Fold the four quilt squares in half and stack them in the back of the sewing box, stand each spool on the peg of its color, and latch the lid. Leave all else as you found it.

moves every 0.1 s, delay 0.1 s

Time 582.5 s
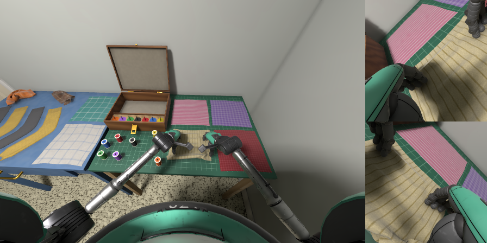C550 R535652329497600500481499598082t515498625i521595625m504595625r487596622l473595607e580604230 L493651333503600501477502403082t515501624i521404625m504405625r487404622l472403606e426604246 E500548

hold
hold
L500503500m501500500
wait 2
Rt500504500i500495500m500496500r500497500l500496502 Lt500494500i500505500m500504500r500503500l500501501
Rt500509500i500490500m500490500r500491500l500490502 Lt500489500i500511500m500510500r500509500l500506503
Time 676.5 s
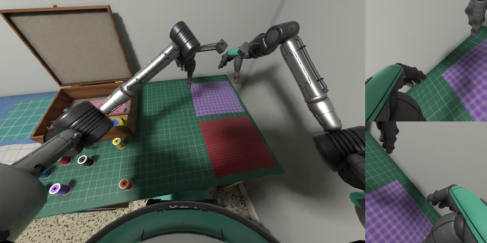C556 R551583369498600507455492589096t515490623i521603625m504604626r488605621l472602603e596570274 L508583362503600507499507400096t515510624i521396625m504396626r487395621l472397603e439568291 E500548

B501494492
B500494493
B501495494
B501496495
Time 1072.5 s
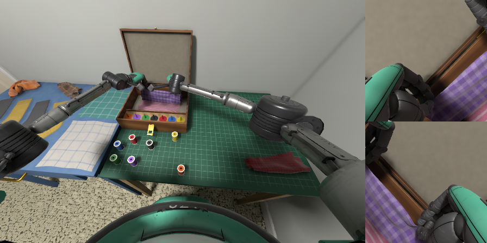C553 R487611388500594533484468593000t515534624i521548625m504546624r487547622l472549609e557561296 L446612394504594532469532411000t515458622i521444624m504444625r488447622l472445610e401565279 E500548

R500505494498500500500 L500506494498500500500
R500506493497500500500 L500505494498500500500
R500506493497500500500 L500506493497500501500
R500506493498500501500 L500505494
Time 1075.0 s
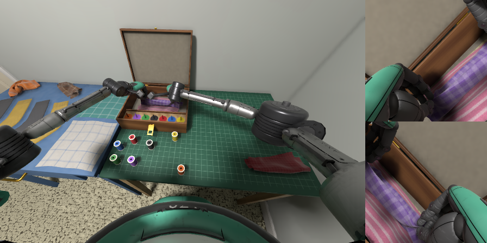C553 R486621378499598520483480597000t515534624i521548625m504546625r487547622l472549609e560564295 L445621384504598520469520407000t515458622i521444624m504444625r488447622l472445610e398566276 E500548

R500504494497500500500 L500504494497500500500
R500504494497500500500 L500504494498500500500
R500504495497499500500 L500504493497500500500
R500504495496500501500 L500504493496500500500
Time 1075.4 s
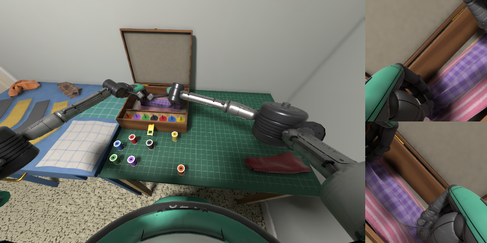C553 R486622375499599517483483597000t515534624i521548625m504546625r487547622l472549609e560565295 L445623381503599517468517407000t515458622i521444624m504444625r488447622l472445610e397566275 E500548

R500504495496500501500 L500504494496500500500
R500504494496500500500 L500504495497500500500
R500503495496500500500 L500503495497500500500
R499502495496500500500 L500503495497500500500
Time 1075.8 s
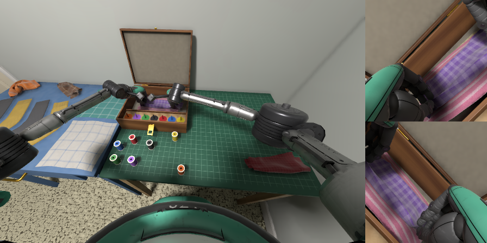C553 R486624373499599511483489598000t515534624i521548625m504546625r487547622l472549609e560565294 L445625378503599511469512406000t515458622i521444624m504444625r488447622l472445610e397566275 E500548

R500502496497500500500 L500502496498500501500
L500501497
L500500499499500500500
hold
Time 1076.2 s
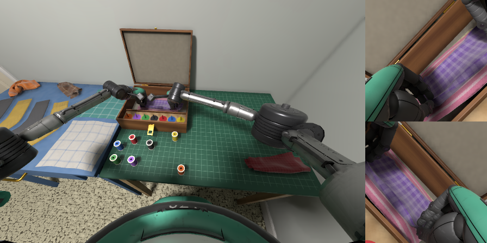C553 R486625371498600507483493598000t515534624i521548625m504546625r487547622l472549609e560565294 L445626376502600509468509406000t515458622i521444624m504444625r488447622l472445610e397566275 E500548

R500500500
hold
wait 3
R500499499499500500500 L500499499
R500498499 L500498499
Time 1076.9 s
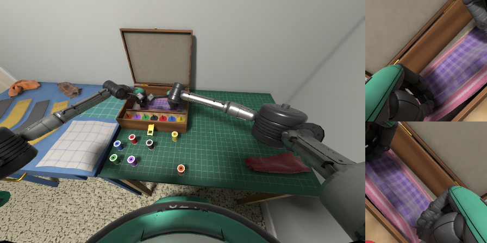C553 R486625371498600507483492598000t515534624i521548625m504546625r487547622l472549609e560565294 L445626377502600508469509405000t515458622i521444624m504444625r488447622l472445610e397566275 E500548

R500497499 L499497498499500500500
R500497498499500500500 L499496497498500500500
R500496498498500500500 L500495497498501500500
R500496497498500500500 L500494497498501500500
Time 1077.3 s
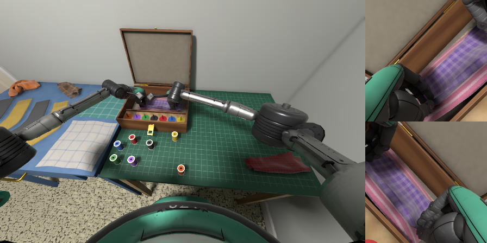C553 R486624371498600506483494598000t515534624i521548625m504546625r487547622l472549609e560565295 L445625376502600506468507405000t515458622i521444624m504444625r488447622l472445610e396565275 E500548

R500496497498500500500 L499495496497500500500
R500496497 L499495495
R500497496498500500500e503496501 L499495496498500500500
R500497495e503496502 L500496496498500501500
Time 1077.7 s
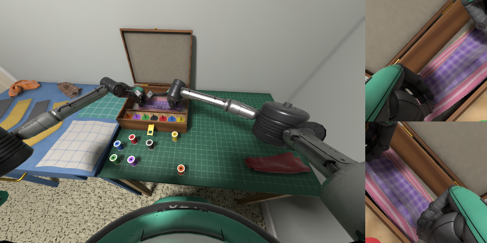C553 R485623369498600503483497599000t515534624i521548625m504546625r487547622l472549609e561564295 L444623374502600503468504405000t515458622i521444624m504444625r488447622l472445610e395564275 E500548

R500497496498500500500e502497501 L500497496498500500500
R500497496 L500498495498500500500
R500498497499500500500 L500498496
R500499498499500500500
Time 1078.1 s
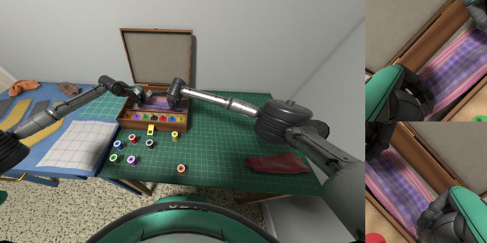C553 R485622367498600501483499599000t515534624i521548625m504546625r487547622l472549609e561563295 L444621372502600500468501405000t515458622i521444624m504444625r488447622l472445610e395563274 E500548

R500499499 L500499499
hold
hold
hold
R500498500 L500498500
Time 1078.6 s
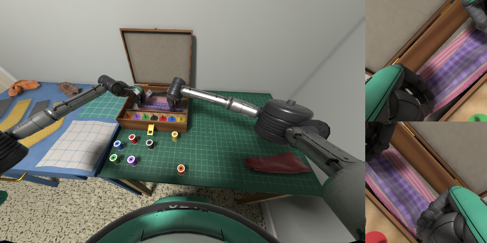C553 R485621367498600500483500599000t515534624i521548625m504546625r487547622l472549609e561563295 L444621372502600500468501405000t515458622i521444624m504444625r488447622l472445610e395563274 E500548

R500496501501500500500 L500496501501500500500
R500494503503500500500 L500494503502500500500
R501492504503500500500 L500492504503500500500
R501490505503500500500 L501490505503500500500
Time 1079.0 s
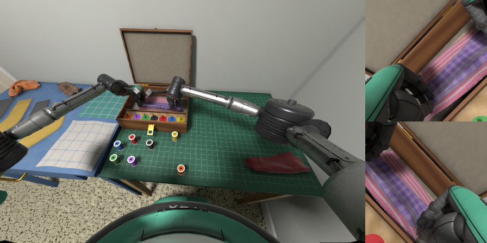C553 R486619368498600503483497599000t515534624i521548625m504546625r487547622l472549609e562562296 L444619373502600503468503405000t515458622i521444624m504444625r488447622l472445610e394563274 E500548

R500490506504500500500 L500489506504500500500
R500490506504500500500 L500490507504500500500
R501490506504500500500 L500490506504500500500
R501490507505500500500 L501490506504500499500
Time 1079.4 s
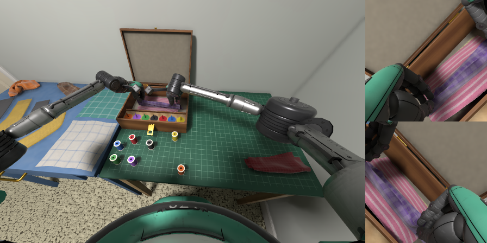C553 R486615371498600508483492598000t515534624i521548625m504546625r487547622l472549609e562562296 L444615375502600508468508406000t515458622i521444624m504444625r488447622l472445610e394562274 E500548

R501490507505500499500 L500490507504500499500
R501490507504500499500 L500491507504500500500
R500491507504500500500 L501491507504500500500
R500491507504500500500 L501491508504500500500e500496502
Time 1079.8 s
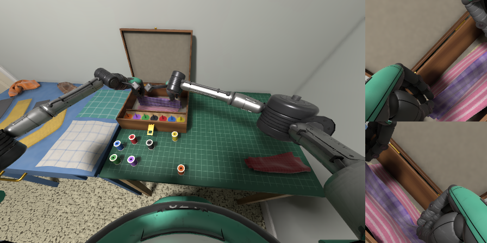C553 R486611375499599515483485597000t515534624i521548625m504546625r487547622l472549609e562560297 L445611379503599514468515406000t515458622i521444624m504444625r488447622l472445610e394562275 E500548

R501491507504500500500 L500492508504500500500
R501492508504500500500 L500492507504500500500
R501492508504500500500 L500492507504500500500
R500492508504500500500 L500492509504500500500
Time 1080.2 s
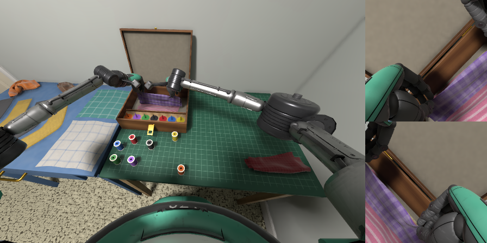C553 R486607378499598520483480597000t515534624i521548625m504546625r487547622l472549609e562559297 L445607382503598520468519407000t515458622i521444624m504444625r488447622l472445610e394561276 E500548

R501491509504500500500 L501492509504500499500
R501491509503500500500 L501492509504500499500
R500491509503500500500 L501492509503500500500
R500492509504500499500 L500492509503500500500
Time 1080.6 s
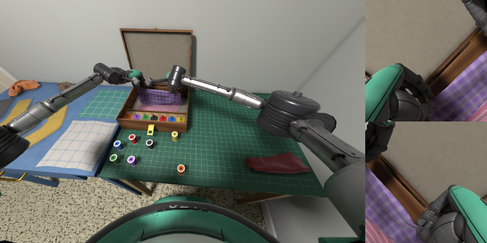C553 R486604382499597525483475595000t515534624i521548625m504546625r487547622l472549609e562558297 L445604387504597525468525409000t515458622i521444624m504444625r488447622l472445610e395561277 E500548

R501492509504500499500 L500492509503500500500
R501492509503500500500e497494502 L500493509504499500500
R501493510503500500500e497493502 L501494510504499500500
R501494510503500500500 L501495510503500500500
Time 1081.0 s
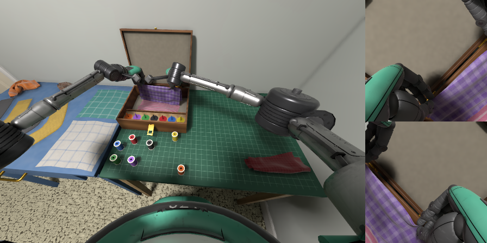C553 R487600387500595531483470594000t515534624i521548625m504546624r487547622l472549609e560556298 L446601392504595530469530410000t515458622i521444624m504444625r488447622l472445610e398561279 E500548

R500495510503500500500 L500496510503500500500
R500496511504500500500 L500496510504500500500
R501498510504500500500 L501497510504500500500
R501500511503500500500 L501499511503500500500
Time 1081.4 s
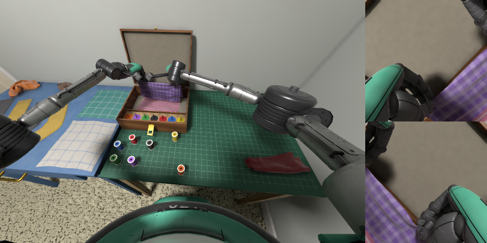C553 R487599392500593535483465592000t515534624i521548625m504546624r487547622l472549609e558555298 L446599396504594535468534412000t515458622i521444624m504444625r488447622l472445610e400561281 E500548

R501501512502500500500 L501502512502500500500
R501503512502500500500 L501505511502500500500
R501505511502500500500 L500506510502500500500
R500507506 L500508506
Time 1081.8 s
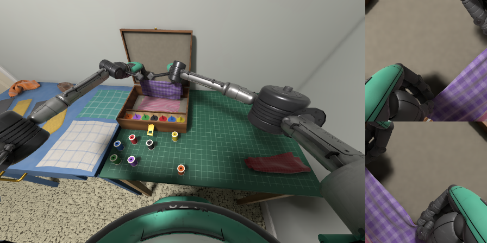C553 R488600397500593538483463591000t515534624i521548625m504546624r487547622l472549609e554556298 L446601401504593538468537413000t515458622i521444624m504444625r488447622l472445610e404562284 E500548

R500508501501500500500 L500508502
R500509498 L500510498
R500510496 L500512497
R500511495499500500500 L500512496499500500500
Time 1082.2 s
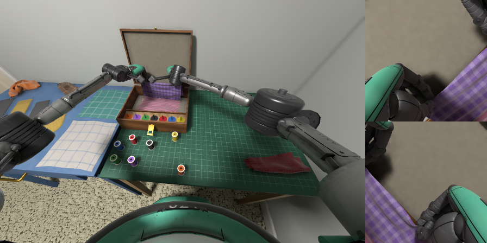C553 R487604397500592539483462591000t515534624i521548625m504546624r487547622l472549609e553558298 L446606401504592538468537413000t515458622i521444624m504444625r488447622l472445610e405563283 E500548

R500510494498500500500 L500510495498500500500
R500509493497500500500 L499509494497500500500
R500508492497500500500 L499508493497500500500
R500508491497500500500 L500507492497500500500
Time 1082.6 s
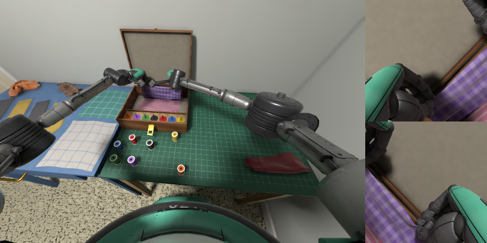C553 R487609394500594535483465592000t515534624i521548625m504546624r487547622l472549609e554559297 L446610399504594534468534411000t515458622i521444624m504444625r488447622l472445610e404564282 E500548

R500508491497500500500 L500506492497500500500
R499508491497500500500 L500506492497500500500
R499508491497500500500 L499507492497500500500
R500508492496500500500e503500500 L499508492497500500500
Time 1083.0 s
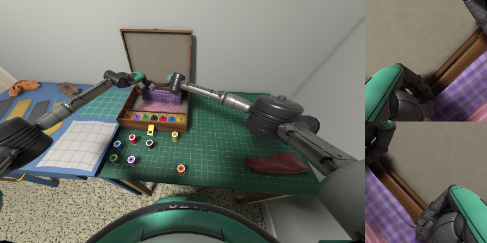C553 R487612390500595531483469594000t515534624i521548625m504546624r487547622l472549609e555561297 L446613395504595530468530410000t515458622i521444624m504444625r488447622l472445610e403565281 E500548

R500508492496500501500e502499501 L500508492496500500500
R500508492496500501500 L500508492496500500500
R500508492496500500500 L500507493496500500500
R500508492496500500500 L500508492496500501500
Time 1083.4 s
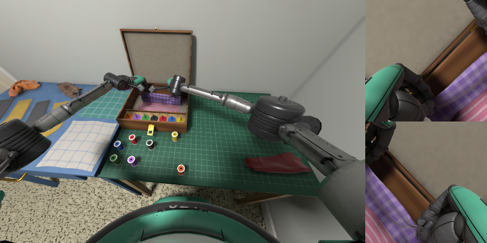C553 R487616387499597526483474595000t515534624i521548625m504546625r487547622l472549609e556561297 L446617392504597525468525409000t515458622i521444624m504444625r488447622l472445610e402565280 E500548

R499508492496500500500 L499507492496500501500
R500508492495500500500 L499507492495500500500
R499508492495500500500 L500507493495500500500
R500508492495500500500 L500507493495500500500
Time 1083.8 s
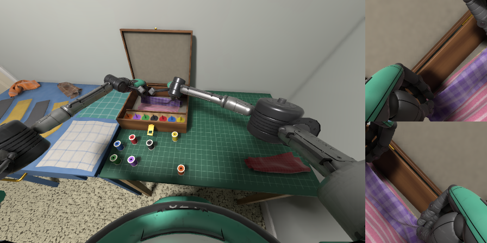C553 R486620383499598519483481597000t515534624i521548625m504546625r487547622l472549609e556562296 L445621388503598518468518407000t515458622i521444624m504444625r488447622l472445610e402566280 E500548

R500508491495500500500 L500507492495500500500
R500507492495500501500 L499507492495500500500
R500507492494500500500 L499507492495500501500
R500506492495500500500 L500506492495500501500e499497502
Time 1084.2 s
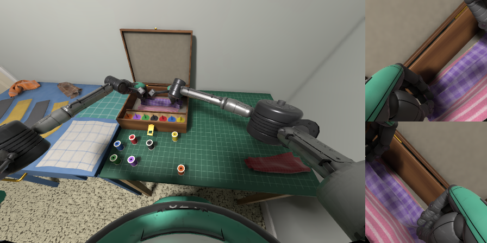C553 R486624379499599511484489598000t515534624i521548625m504546625r487547622l472549609e556563296 L445624384502599511468511406000t515458622i521444624m504444625r488447622l472445610e402566280 E500548

R499505493496500500500 L500505494495500500500
R500504495497500500500 L499504496
R500503497498500500500 L500503496498500500500
hold
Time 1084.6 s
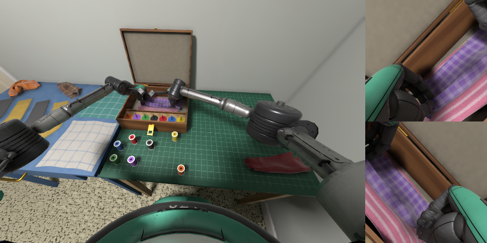C553 R486626376499600506484494598000t515534624i521548625m504546625r487547622l472549609e556564295 L445626382502600505468506405000t515458622i521444624m504444625r488447622l472445610e402565280 E500548

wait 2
R500499499t501507498i500496499m501500500r500502500l500502501 Lt500499500i499501500m500499500r500499500l500499500
Rt501502499i500505501m500508501r500508500l499508501 L500499499t500506501i500496500m500495500r499493500l500493500
R500499499t501495500i500515502m500517501r499517500l499514501 Lt500513502i500490501m500490501r500489500l499489500
R500499499t500493501i500514500m500514500r500514500l500515500 L500499499t500515502i500489501m500490501r500492499l500491500
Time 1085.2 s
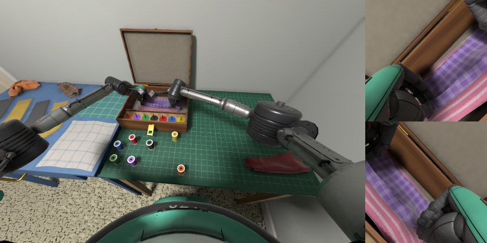C553 R486626376499600506484494598000t515535623i521550625m504551625r487552622l472554610e556564295 L445626382502600505468506405004t515461623i521443624m504441624r487443622l472441610e402565280 E500548

R500499499i500514500m500512500r501508499l501510500 L500499499r500491500l501492500
R500499499r501506500l501506499 L500499498l501494500
R500499498l501504499
L500499499
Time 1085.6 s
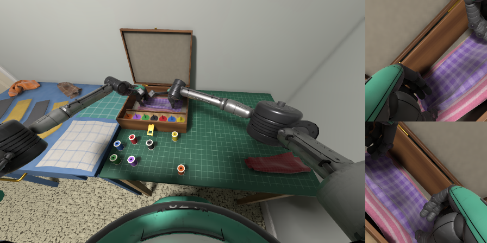C553 R486625376499600506484494598023t515528625i521566626m504566625r488566622l472567609e557564295 L445625381502600505468506405026t515473624i521433625m504433626r487432622l473430610e401565279 E500548

R500499499
R500499499 L500499499
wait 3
R499497500 L501497500
R499495500 L501495500
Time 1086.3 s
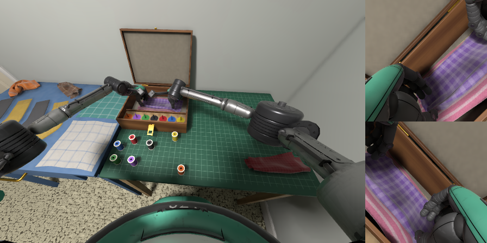C553 R486625375499600506484494598024t515527625i521566626m504566625r488567622l473569609e557564295 L445625381502600505468505405026t515474624i521433625m504433626r487432622l472430610e401565279 E500548

R500493500 L501493500
R501492501 L501491500
R500489501 L501489501
R500488502499500500500 L500489502
